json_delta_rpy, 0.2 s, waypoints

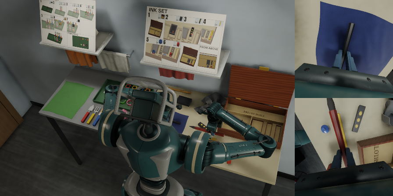R 358 -200 96, 0 0 -100, 100 -2 0, 15. L 415 104 21, 0 -1 -100, -100 1 0, 13. Base. Camera -568 -419 1512, 56 36 -75, 39 -91 -15

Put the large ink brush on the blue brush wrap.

{"right": {"position": {"x": 0.4, "y": 5.3, "z": 0.2}, "rotation": {"roll": 0.1, "pitch": -0.1, "yaw": 0.0}, "grip": 0.00}, "left": {"position": {"x": 0.0, "y": 0.0, "z": -4.0}, "rotation": {"roll": 0.0, "pitch": 0.0, "yaw": 0.1}, "grip": 0.00}, "base": {"forward": 0.1, "left": 0.0, "turn_left": 0.0}}
